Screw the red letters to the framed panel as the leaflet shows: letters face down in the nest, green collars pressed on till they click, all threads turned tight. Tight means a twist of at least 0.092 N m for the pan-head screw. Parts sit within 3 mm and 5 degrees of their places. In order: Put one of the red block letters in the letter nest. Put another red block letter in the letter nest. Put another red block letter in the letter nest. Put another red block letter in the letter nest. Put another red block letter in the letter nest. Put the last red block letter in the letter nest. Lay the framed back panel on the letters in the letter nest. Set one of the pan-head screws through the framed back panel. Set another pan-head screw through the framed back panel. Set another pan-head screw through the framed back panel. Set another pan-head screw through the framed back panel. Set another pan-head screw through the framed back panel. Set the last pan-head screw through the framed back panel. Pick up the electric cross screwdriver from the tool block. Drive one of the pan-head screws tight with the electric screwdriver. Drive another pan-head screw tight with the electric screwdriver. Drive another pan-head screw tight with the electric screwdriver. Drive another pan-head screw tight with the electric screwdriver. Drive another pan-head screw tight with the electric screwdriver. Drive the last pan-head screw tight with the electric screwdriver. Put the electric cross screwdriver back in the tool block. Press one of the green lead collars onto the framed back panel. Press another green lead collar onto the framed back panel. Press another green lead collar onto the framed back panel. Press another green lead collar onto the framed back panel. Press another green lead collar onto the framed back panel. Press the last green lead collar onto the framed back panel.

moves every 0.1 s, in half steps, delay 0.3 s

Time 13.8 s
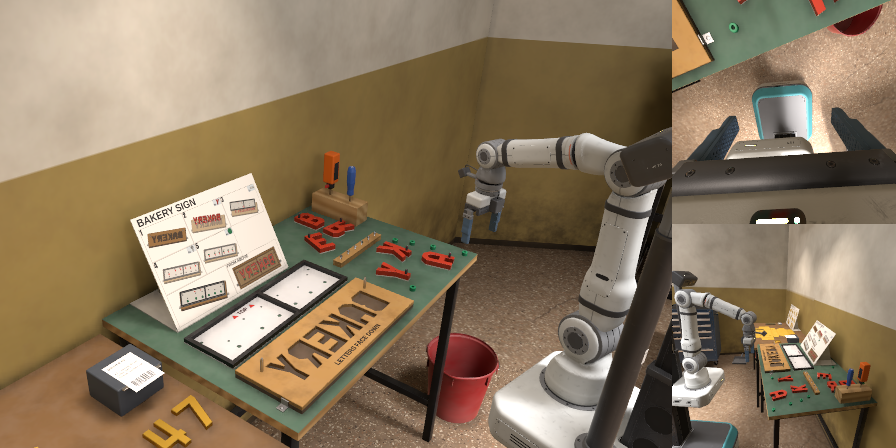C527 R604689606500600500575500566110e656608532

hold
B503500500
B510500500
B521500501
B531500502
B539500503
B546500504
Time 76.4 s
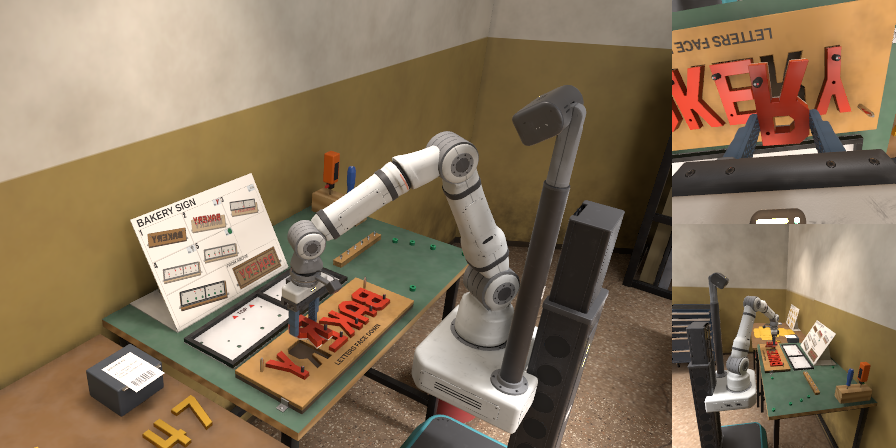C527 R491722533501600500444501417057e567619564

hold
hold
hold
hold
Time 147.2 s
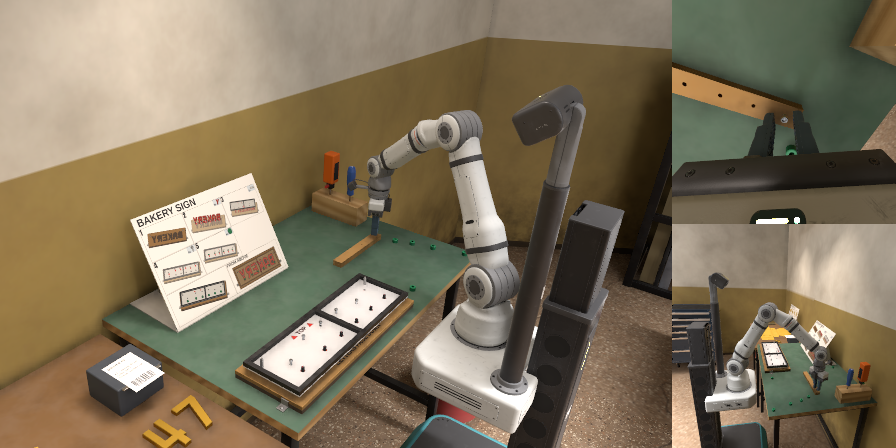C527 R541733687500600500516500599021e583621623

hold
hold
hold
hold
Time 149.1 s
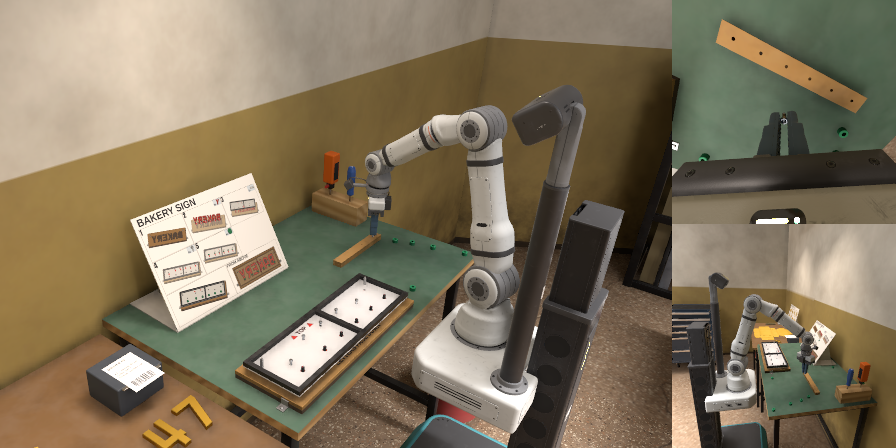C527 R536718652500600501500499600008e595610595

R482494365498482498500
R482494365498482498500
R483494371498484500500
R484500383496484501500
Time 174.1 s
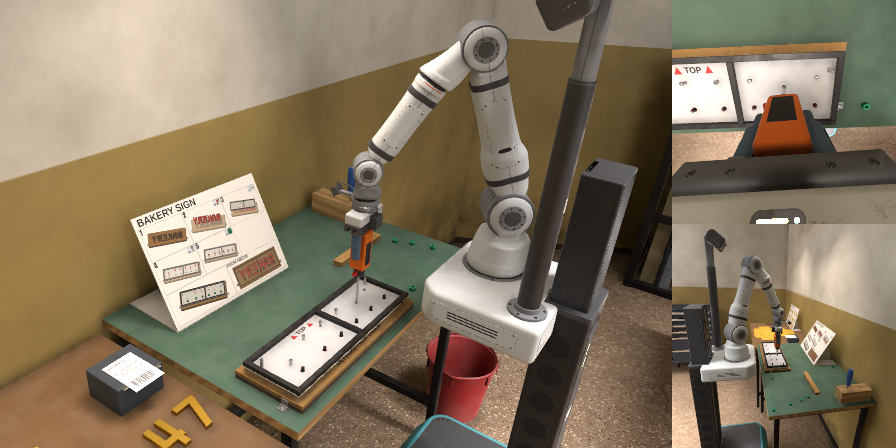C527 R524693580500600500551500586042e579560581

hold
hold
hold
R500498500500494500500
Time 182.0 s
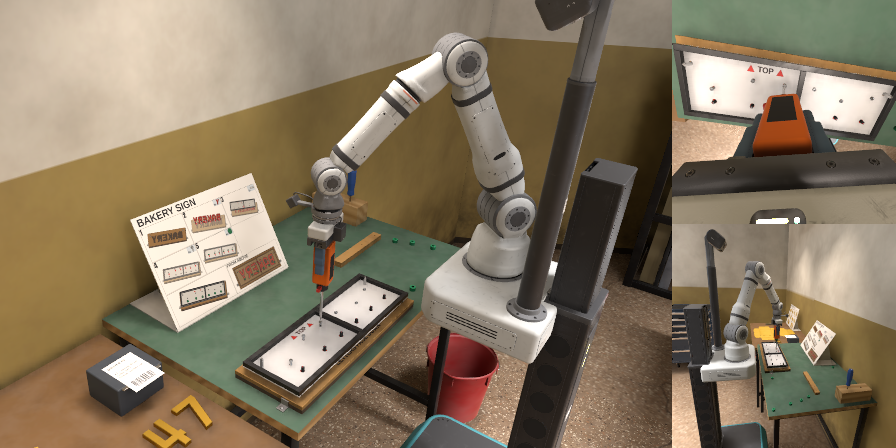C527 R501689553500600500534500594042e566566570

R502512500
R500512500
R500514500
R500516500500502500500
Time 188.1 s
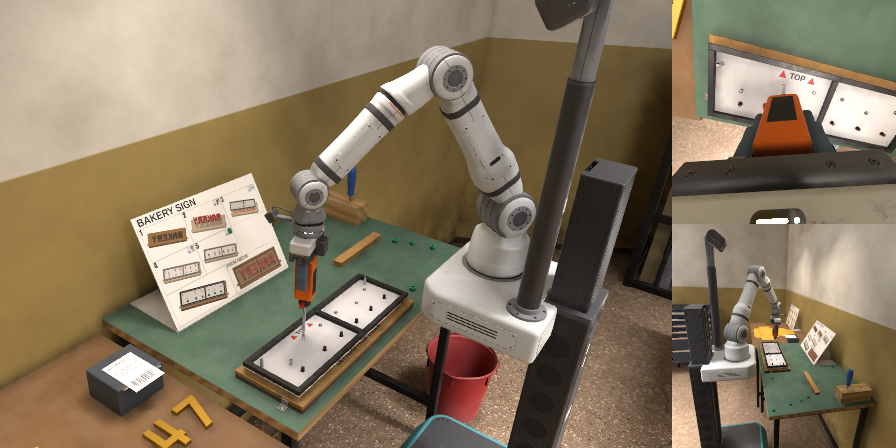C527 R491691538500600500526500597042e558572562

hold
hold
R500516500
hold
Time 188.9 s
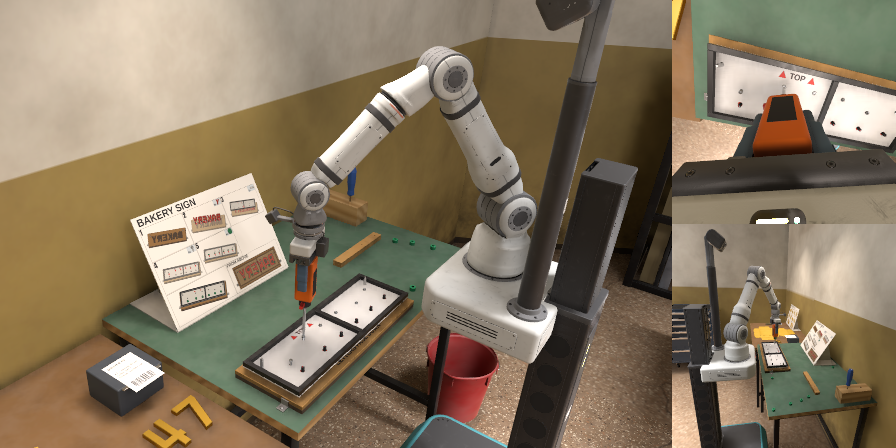C527 R491692538500600500527500596042e557572562

hold
R502514500500502500500
hold
R500514500
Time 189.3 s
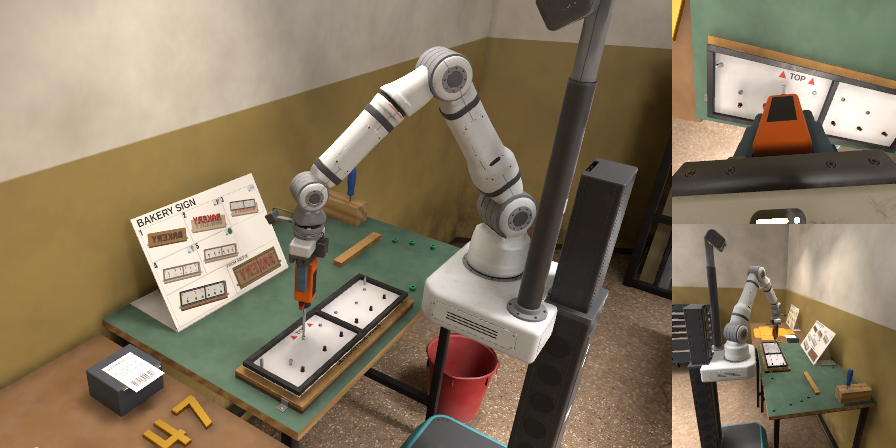C527 R491692539500600500527500596042e557572562

R500516500
hold
hold
hold
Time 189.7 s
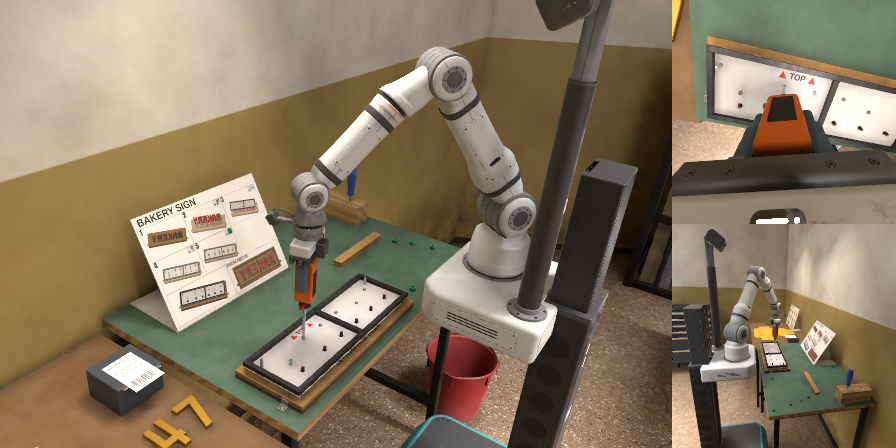C527 R491692538500600500528500596042e557572562

R502514500498502500500
R502514500
R500516500
R500514500
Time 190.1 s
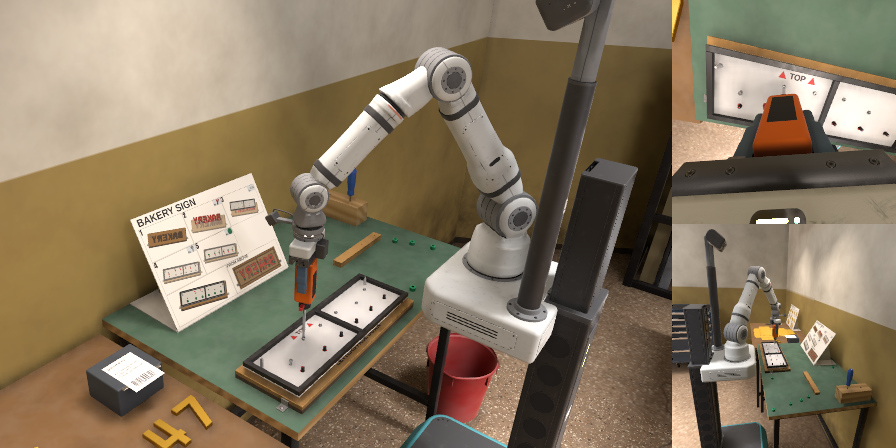C527 R491693538500600500528500596042e557572562

R500514500500502498500
hold
R502516500
hold
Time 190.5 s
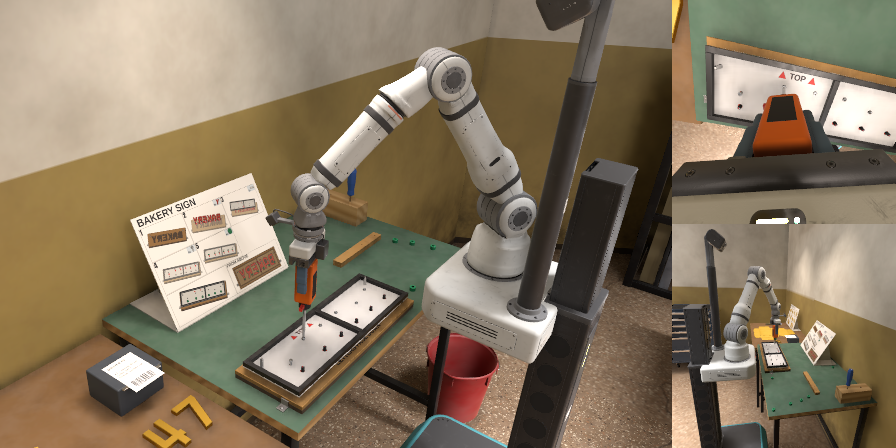C527 R491693538500600500529500596042e557572562

R502516500
hold
hold
R502516500
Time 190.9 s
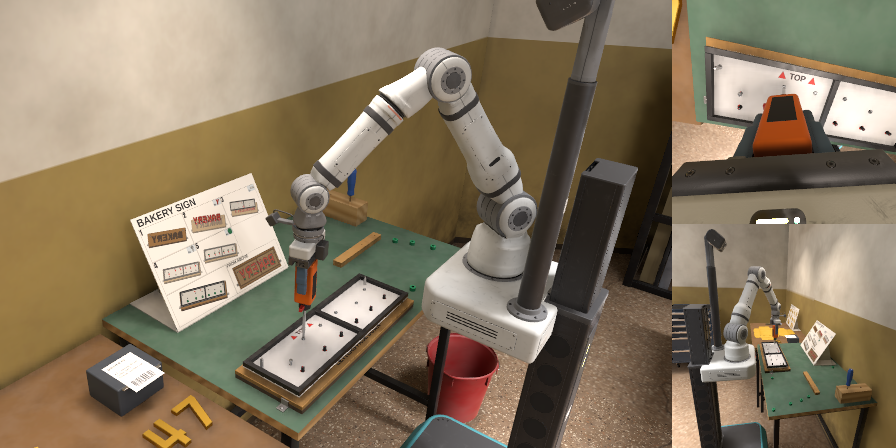C527 R491693538500600500529500596042e556572562

R502516500500502500500
hold
R498498500500500500500
hold
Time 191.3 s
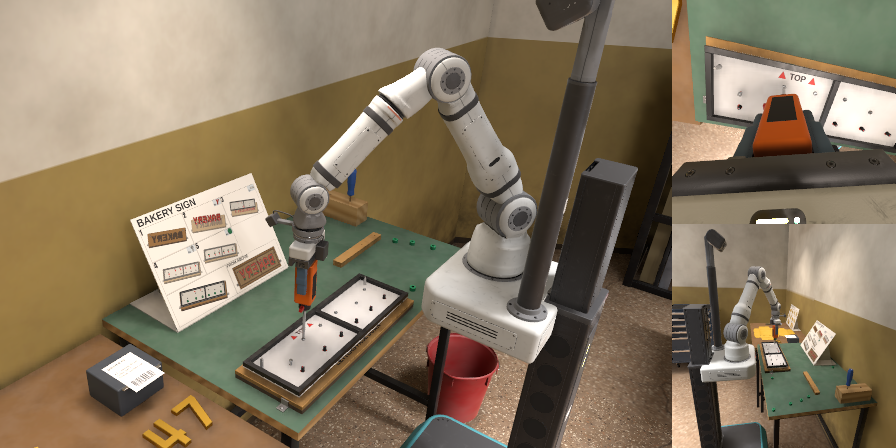C527 R491694538500600500529500596042e556573562

hold
hold
hold
R500498500500492500500
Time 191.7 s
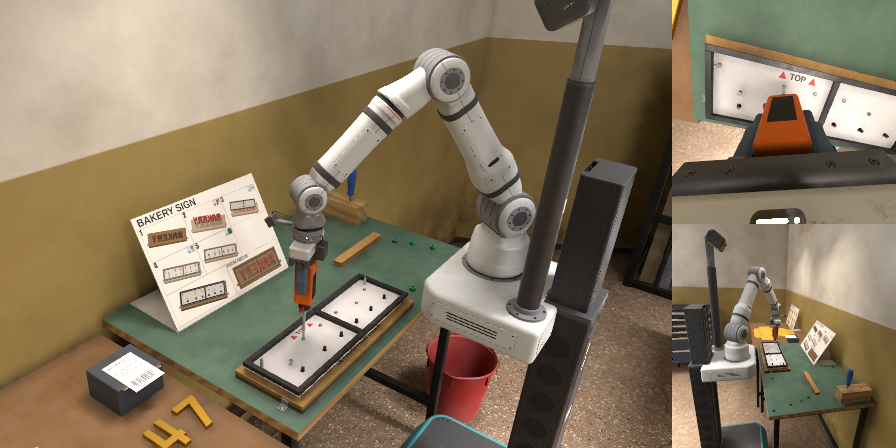C527 R491694538500600501526499596042e556573562

R500498500500482500500
R500498500500484500500
R500494500
R499474496
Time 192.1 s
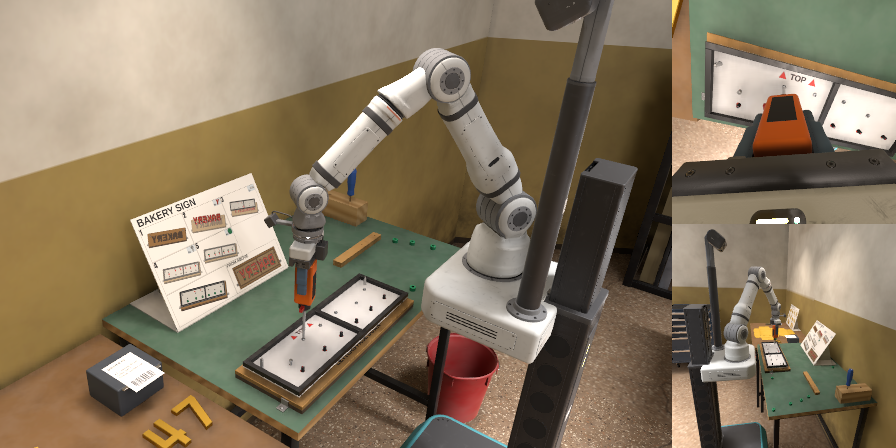C527 R491694538501600500519499598042e556573562

R496454484
R488448449
R479458415500498500500
R474478393
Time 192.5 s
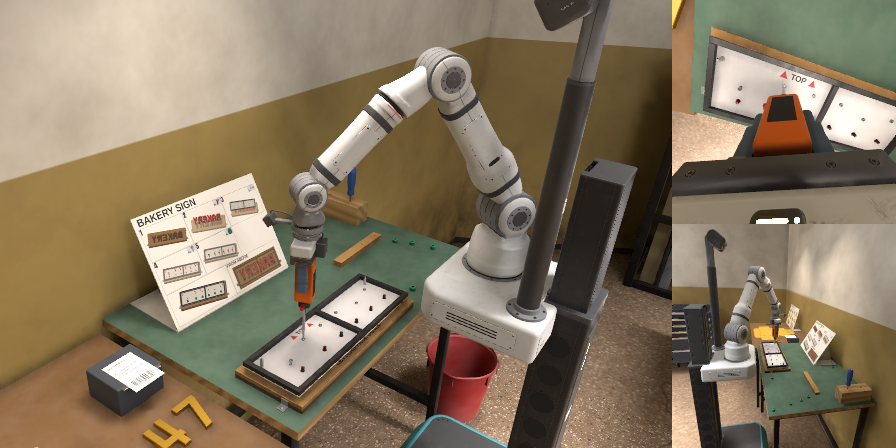C527 R491689537500600500518500598042e558571562

R475498399498500500500
R485520436
R494532473
R497526497
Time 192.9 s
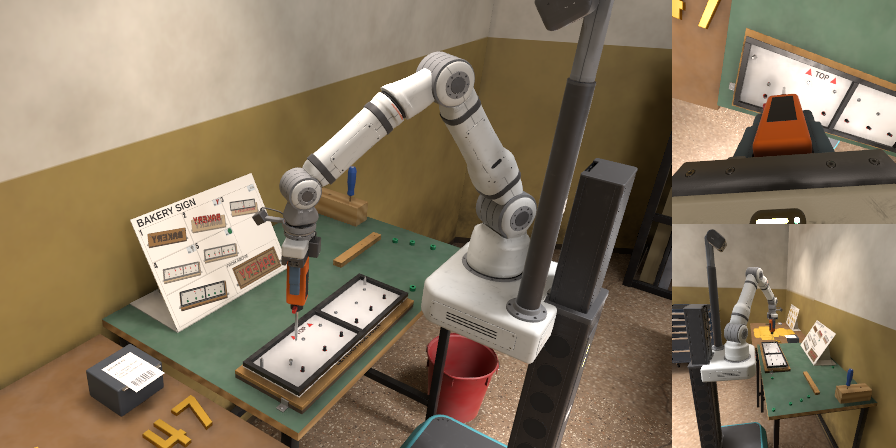C527 R486684519501600501517499599042e556575554

hold
hold
hold
hold
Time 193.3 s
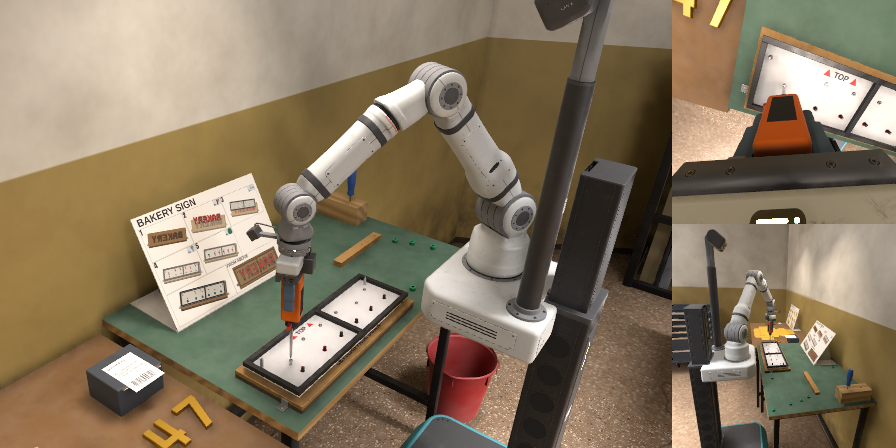C527 R485689515500600500517500598042e553578551

hold
R502504502
R504508501
R504512501
R502512500
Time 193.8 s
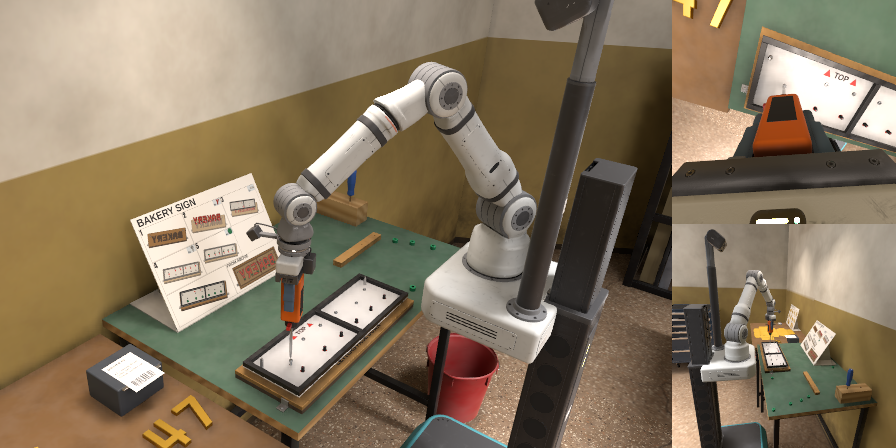C527 R485690515500600500517500598042e553578551

R500514500
R500516500
R500518500
R500518500500502498500
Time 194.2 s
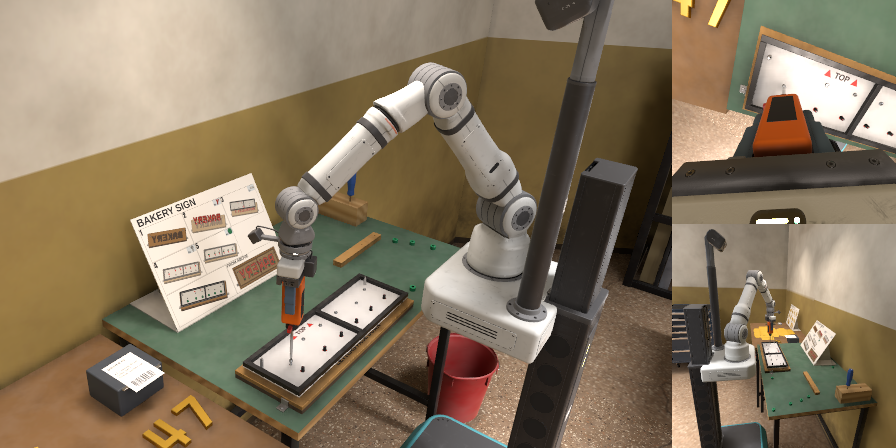C527 R486691515500600500517500598042e553578551

hold
hold
R502518500
hold
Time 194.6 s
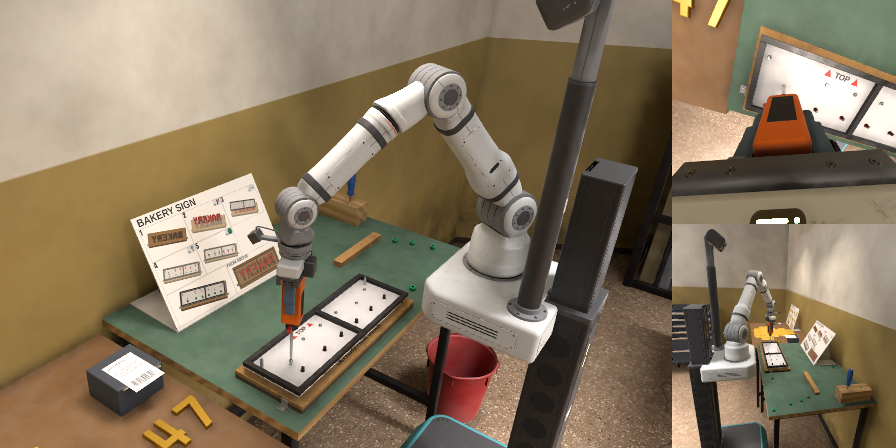C527 R485691515500600500518500598042e552579551

hold
R502516500500502500500
R502518500
hold
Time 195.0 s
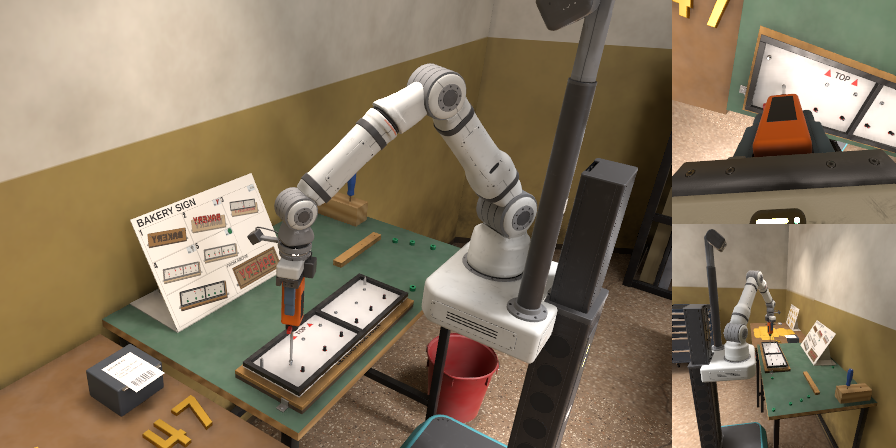C527 R486692515500600500518500598042e552579551

hold
R500516500
R500516500
R500516500500502498500
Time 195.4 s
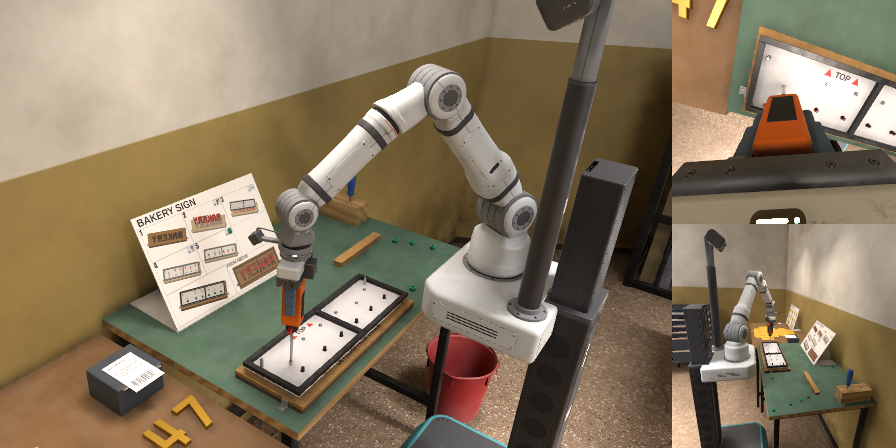C527 R486692515500600500519500598042e552579551

R500516500
R500516500
R502516502
R502518500
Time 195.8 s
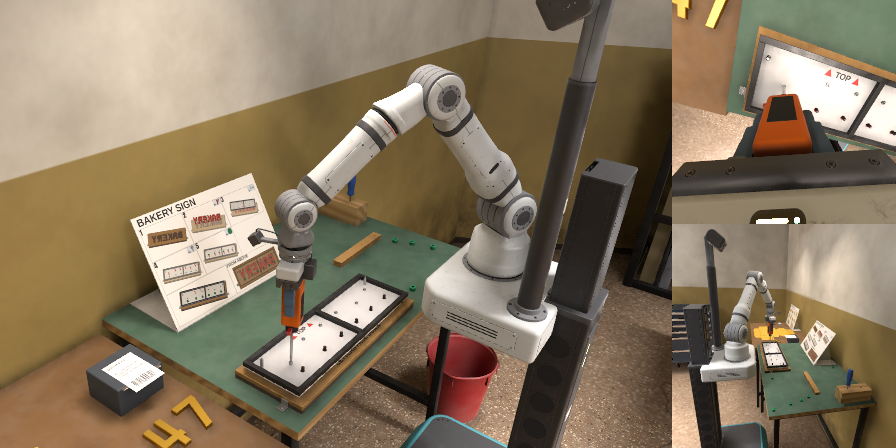C527 R485693515500600500520500598042e552579551

hold
R500516500500502498500
hold
R502516500
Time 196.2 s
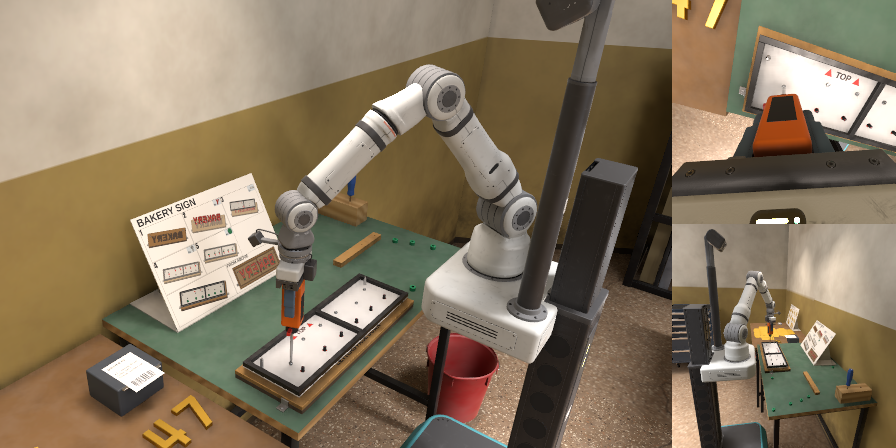C527 R486693515500600500520500598042e552579550

R502516500
R502516500
R502516500500502498500
hold
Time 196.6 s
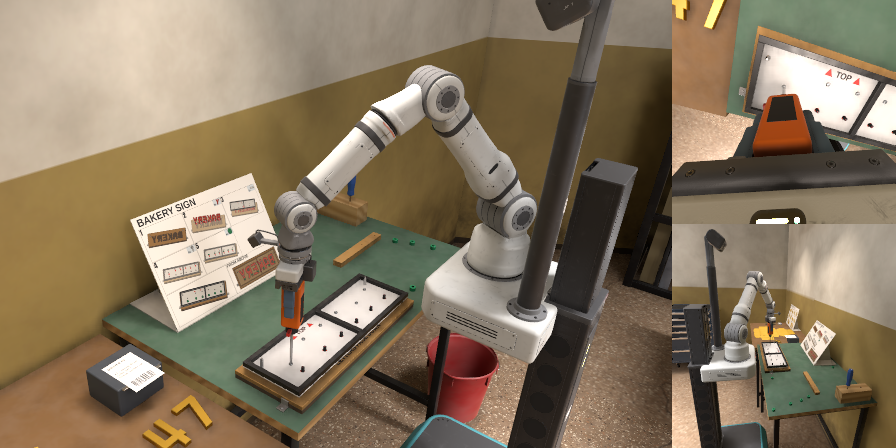C527 R486694515500600500521500598042e552580550

hold
R498500498500500500500
hold
hold
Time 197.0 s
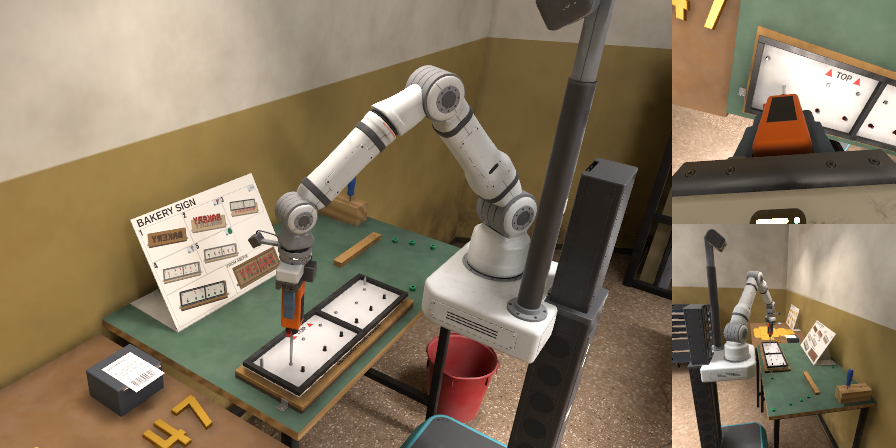C527 R486694515500600500520500598042e552579550

hold
hold
hold
R500500500500494500500
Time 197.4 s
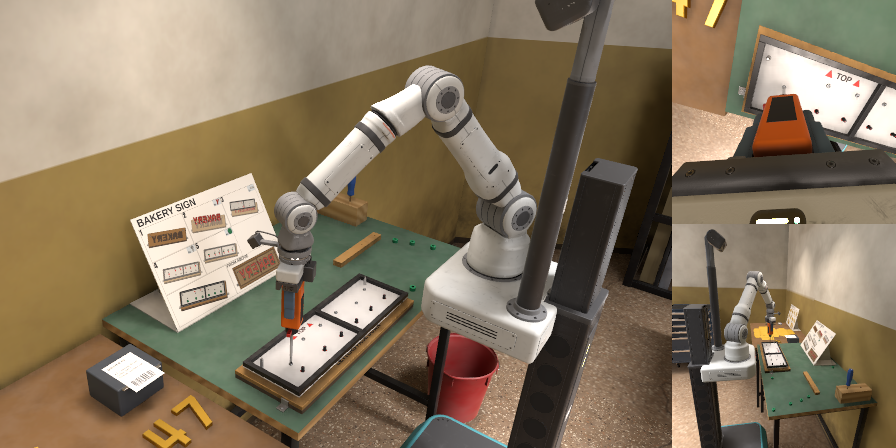C527 R485694515500600500519500598042e552580550

R500500500500486500500
R500498500
R500494500498494500500
R501474504
R501452512
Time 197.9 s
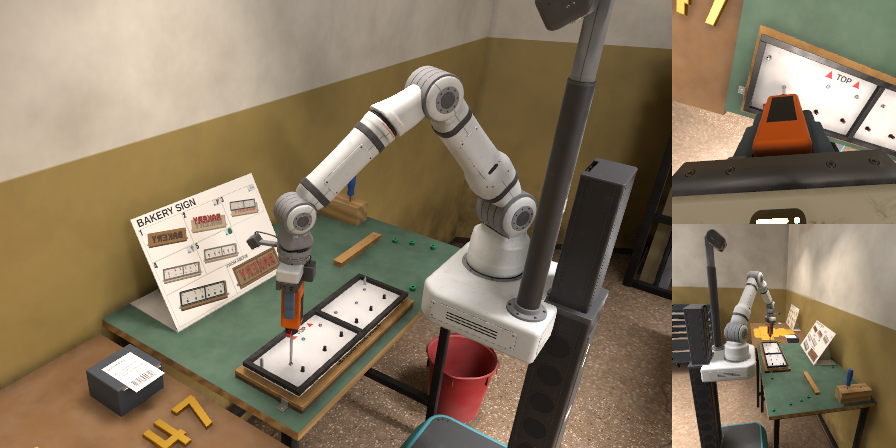C527 R485694515500600501513499599042e552580550

R504440544500502502500
R508444582500504500500
R510462617500508500500
R512480635500508500500
